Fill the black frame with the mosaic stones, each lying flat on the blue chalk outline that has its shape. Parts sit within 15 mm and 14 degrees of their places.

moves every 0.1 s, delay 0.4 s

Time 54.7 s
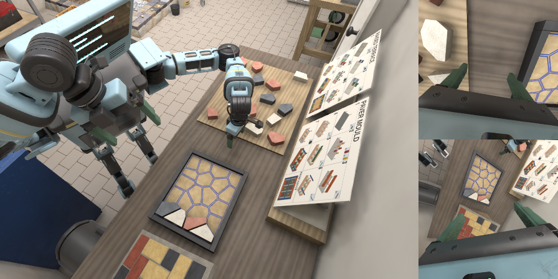C556 R458610332537593504590463523110e376603320 L529713400500600500442500418089e521664473

L512500561500503500500e468489541
L510500562501503500500
L509500562500502500500
L507500563501502500500
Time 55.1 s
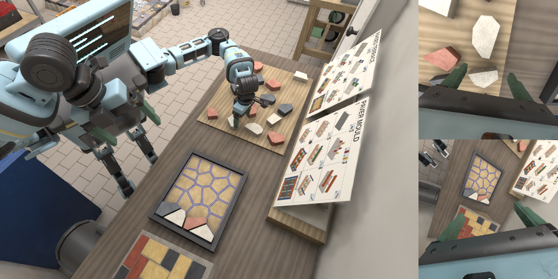C556 R458610332537593504590463523110e376603320 L538713429499600500439499421089e507657500

L505500563501503499500e465494526
L502500563500503500500
L501500563500503500500
L499500563
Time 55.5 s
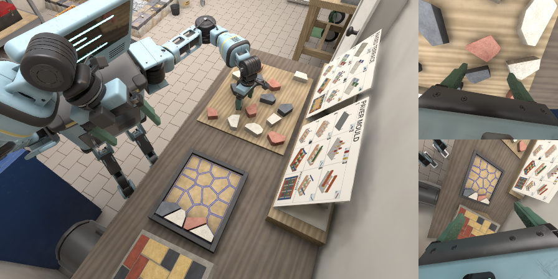C556 R458610332537593504590463523110e376603320 L542713457499600500436499423089e492653515

L497500563501502500500e471497513
L496501561501503500500e473501511
L495504557500503500500e477502509
L494506550500502500500e481501507
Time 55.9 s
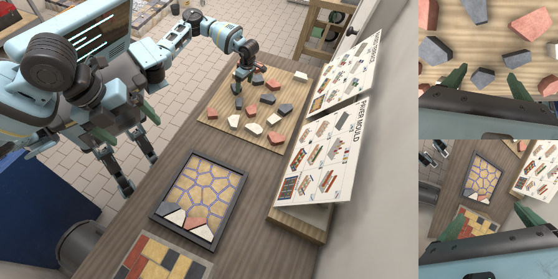C556 R458610332537593504590463523110e376603319 L543713485499600499433499426089e477650524

L495505538e488500504
L497503526501501500500e493500502
L498501513
hold
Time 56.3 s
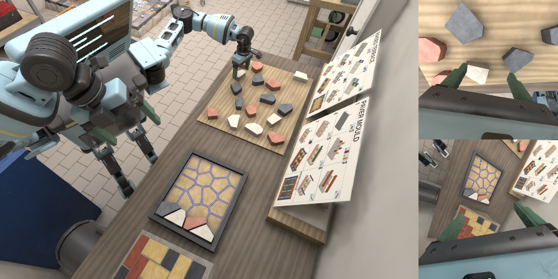C556 R458609333537593504590463523110e376603320 L541714509499600499430499429089e467651528

hold
hold
hold
hold
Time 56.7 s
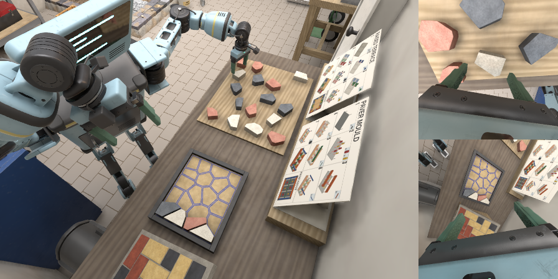C556 R458610332537593504590463523110e376603320 L540715517499600500429499429089e465651529

L501500499
hold
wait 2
L500513500
L500524500
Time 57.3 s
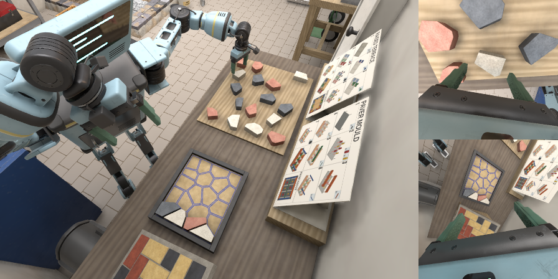C556 R458610332537593504590463523110e376603320 L540715516499600500429499429089e465650529

L501520500
L500509500500500500468
L500503500
hold
L500500500
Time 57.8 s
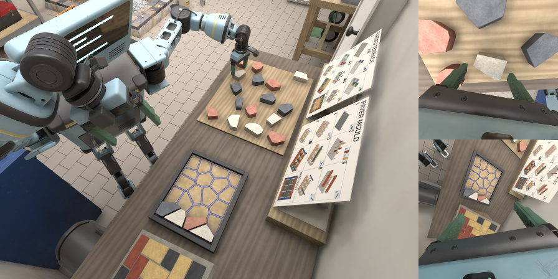C556 R458610332537593504590463523110e376603320 L540720516499600500429499429089e466651529

L500498500500500500490
L500486500500500500490e497500501
L500472497500500500490e496497501
L503465486500499500500
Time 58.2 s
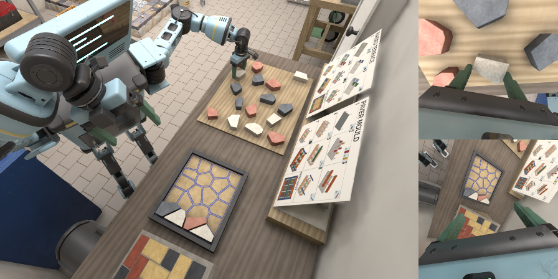C556 R458610332537593504590463523110e376603320 L540723516499600500429499429070e466652529

L506465472500498500500
L510477454500498500500
L512490441500497500500e526500490
L511497435499497500500e532504487
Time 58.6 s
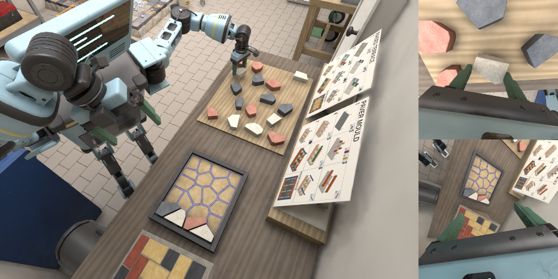C556 R458610333537593504590463523110e376603320 L540717516499600500429499429070e465651529

L510499434499497500500e533505485
L507500434500497500500e535505482
L505500434500497500500e536507479
L503499434499496500500e536507476
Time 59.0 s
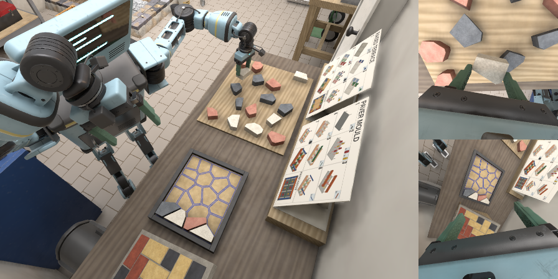C556 R458610332537593504590463523110e376603320 L544707498499600500432500427070e473648526

L502500434499496500500e536509473
L500500435500497500500e537513469
L497499435500497500500
L495499434499497500500
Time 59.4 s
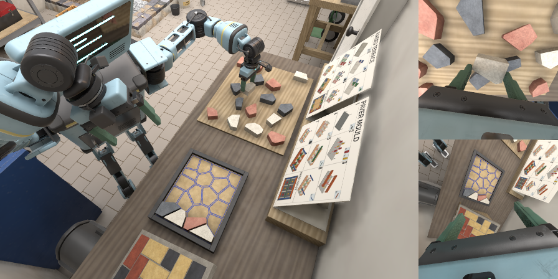C556 R458610333537593504590463523110e376603320 L547707469499600501435500424070e488651518

L493500434499497500500
L491499436500497500500
L489500436500497500500
L488500436499497499500
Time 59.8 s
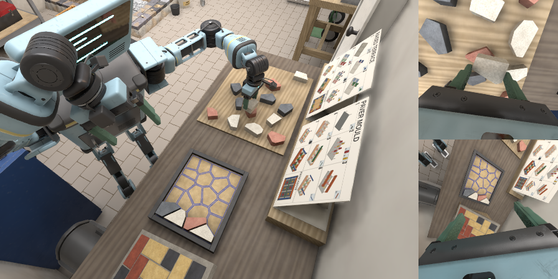C556 R458609333537593504590463523110e376603320 L547707440499600501440500420070e504656504

L485499437499497499500
L483499437500496500500
L481499437500496500500e511504442
L479500437499497500500
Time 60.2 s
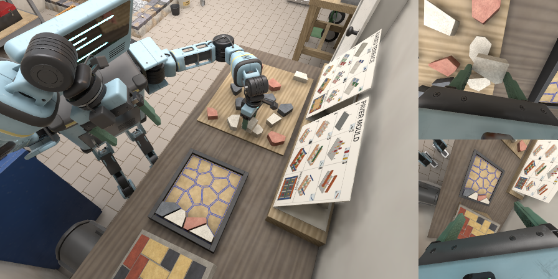C556 R458610332537593504590464523110e376603320 L542707408499600501444500417070e519663477

L478499438499497500500
L476500440500497500500
L474501441500497500500
L474504446500497500500
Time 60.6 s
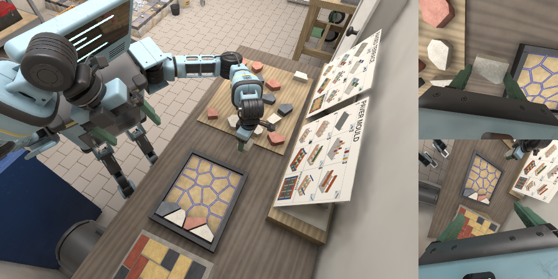C556 R458610332537593504590464523110e376603320 L534707380500600501448501414070e524665452

L476506453
L482504465499498500500
L488501476
L494500489
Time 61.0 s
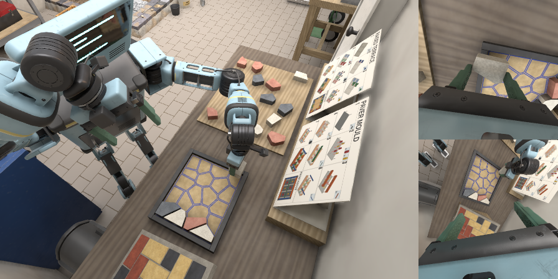C556 R458610332537593504590464523110e376603320 L525707357500600501452501412070e522667432

L498500497
hold
hold
L500510500
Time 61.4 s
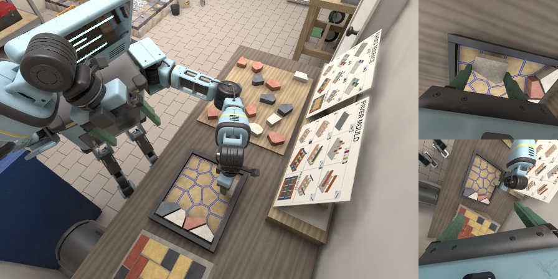C556 R458610332537593504590463523110e376603320 L516709340500600501455501411070e517667416

L500520500
L500522500
L500518500
L500512500
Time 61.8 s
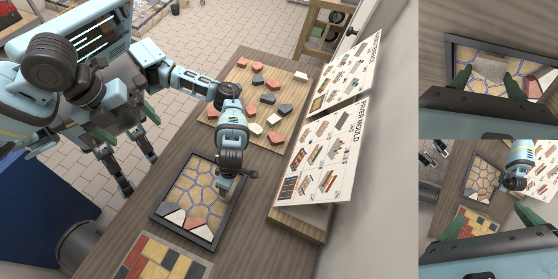C556 R458610332537593504590463523110e376603320 L516711340500600501455500411070e517668416

L500507501
hold
hold
hold
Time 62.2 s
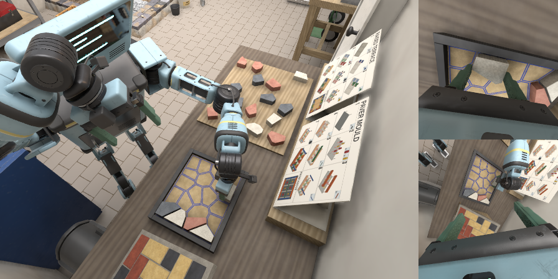C556 R458610332537593504590463523110e376603320 L516719340500600501455501411070e516671416

hold
L500501500500499500510
L500501500500499500506
L500500500500500500500
hold
L500498500
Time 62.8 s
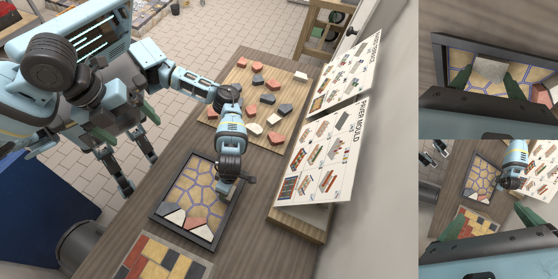C556 R458610332537593504590463523110e376603320 L516720340500600501455501411070e516672417

L501488502500501500500
L503478508500502500500
L507481525500504500500
L512491542500507500500
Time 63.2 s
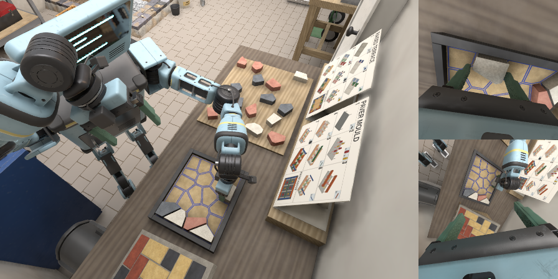C556 R458610332537593504590463523110e376603320 L516720340500600501455501411076e516672417

L517497554500509500500e514497554
L518499559500509500500e511495559
L518500561500509500500
L518500560500510500500
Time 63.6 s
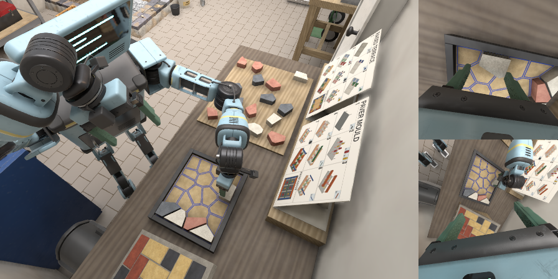C556 R458610332537593504590463523110e376603320 L517713345500600501452501412076e519670421

L519500560501510500500
L518500561501510500500
L518500561500510500500
L518500560500510500500
